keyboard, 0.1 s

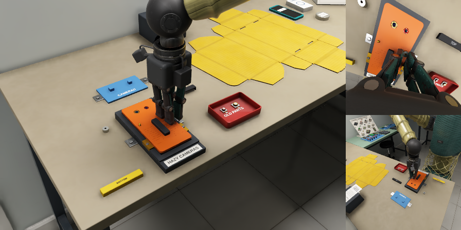R -3 489 597, 0 100 0, 72 0 70, 14. Base. Camera 536, 1 64 77, 100 -1 0

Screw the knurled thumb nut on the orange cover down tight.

> z10
